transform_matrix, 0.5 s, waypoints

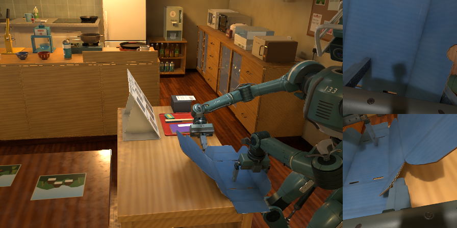R 524 -161 124, 0 84 -54, 100 0 0, 0. L 390 51 95, 3 -21 -98, -100 2 -3, 110. Base. Camera 882 1077 847, -14 -91 -40, -99 14 3
right matrix: -0.002 1.000 -0.002 0.524 0.537 0.002 0.844 -0.161 0.844 0.001 -0.537 0.124; gripper: 0.000
left matrix: -0.022 -0.999 0.028 0.390 -0.977 0.015 -0.215 0.051 0.214 -0.033 -0.976 0.095; gripper: 0.110
base: 0.000 0.000 0.000

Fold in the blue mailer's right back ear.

right matrix: 0.000 1.000 -0.006 0.503 0.534 0.005 0.845 -0.097 0.845 -0.003 -0.534 0.139
left matrix: -0.014 -1.000 -0.003 0.390 -0.977 0.014 -0.213 0.052 0.213 0.000 -0.977 0.086
